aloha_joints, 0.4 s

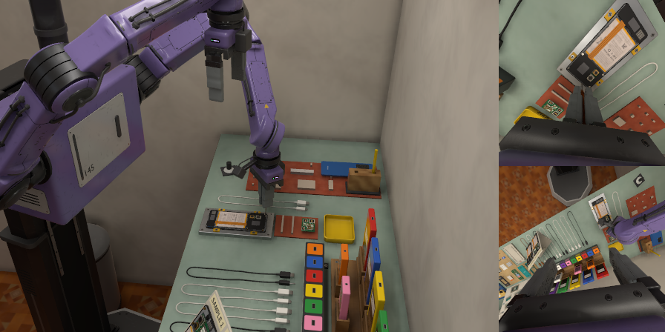R joints 143 -2 76 59 93 134 -168, 420 60 493, 0 0 -100, 0 100 0, 94. L joints 134 35 25 117 -52 -55 115, 443 227 85, 0 1 -100, -76 65 1, 7. Torso joints 749. Base. Camera 837 -819 955, -32 76 -56, 92 39 0
[2.338, 0.616, 0.432, 2.035, -0.915, -0.957, 2.013, 0.08, 2.490, -0.033, 1.323, 1.022, 1.631, 2.332, -2.938, 1.00, 0.749, 0.000, 0.000, 0.000]

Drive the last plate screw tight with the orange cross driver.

[2.303, 0.479, 0.463, 2.011, -0.870, -0.877, 2.245, 0.00, 2.489, -0.033, 1.324, 1.021, 1.631, 2.331, -2.937, 1.00, 0.750, 0.000, 0.000, 0.000]
